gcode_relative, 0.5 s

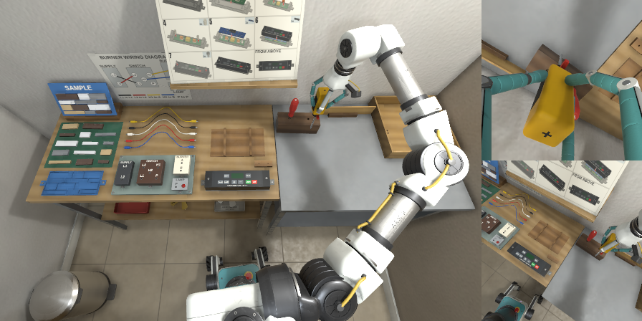R 629 -397 238, 10 2 -99, 7 100 3, 30, tips 0 -28 198, 12 5 195, -12 21 198. Camera 105 -21 954, 43 -6 -90, -15 -99 -1

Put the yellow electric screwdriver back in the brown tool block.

G91 G1 X37.2 Y-5.2 Z-6.4 A0.4 B0.1 C-3.3 S14.9
